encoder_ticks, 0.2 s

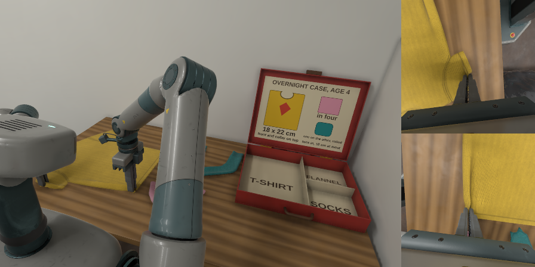R joints 139 -6 -131 104 -36 49 -22, 485 75 15, 0 -1 -100, 100 0 0, 4. L joints 133 75 -120 133 106 -92 -34, 398 388 15, 0 -1 -100, -100 -1 0, 4. Torso joints 456. Base. Camera -151 -340 651, 85 22 -48, 29 -96 6
3626,1980,555,3228,1634,2609,1803,4,3567,2907,686,3566,3255,1001,1661,4,456,0,0,2048

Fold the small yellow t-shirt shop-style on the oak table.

3604,1998,568,3195,1655,2657,1773,0,3572,2873,700,3520,3302,972,1644,0,456,0,0,2048
